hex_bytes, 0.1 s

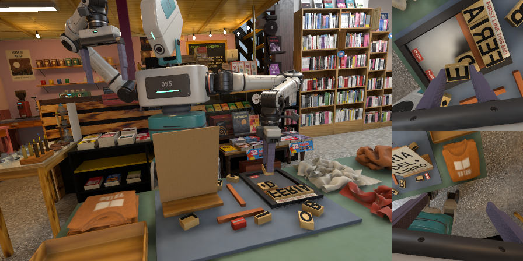R -316 -60 754, 0 100 0, -98 0 19, 128. L 254 315 746, -2 100 8, -11 7 -99, 50. Base. Camera 423, -2 20 98, 100 8 0

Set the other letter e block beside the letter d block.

80080080080080080000087E82086C7C58076F3A63800800800
